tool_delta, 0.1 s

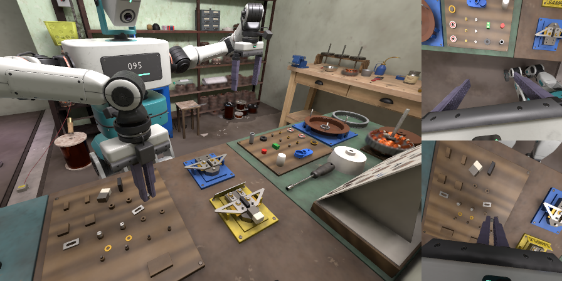R -149 367 345, 0 100 0, 73 0 69, 10. L 153 226 842, 0 100 0, -74 0 -68, 128. Base. Camera 444, 1 52 85, 100 -2 0

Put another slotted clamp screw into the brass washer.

R508557490500500502497 L500500500 B500500500
